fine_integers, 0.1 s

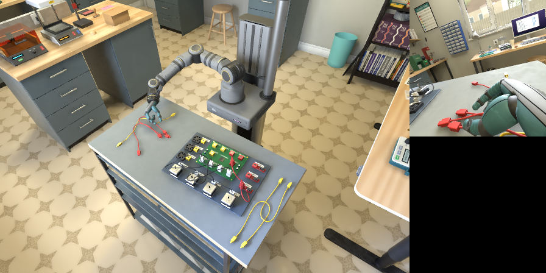R 477 -176 904, 18 87 -46, 98 -20 1, 11, tips 12 23 105, 13 56 105, 5 37 62. Base. Camera 1014 614 1758, -51 -45 -73, -62 78 -5
47745,-17550,90427,-17273,-14214,-10659,1064,1246,2294,10464,1285,5573,10536,539,3663,6240,0,0,0

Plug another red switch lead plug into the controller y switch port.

47791,-16968,89321,-17204,-14073,-10604,1081,1252,2254,10488,1274,5606,10541,536,3659,6244,9,-1,0
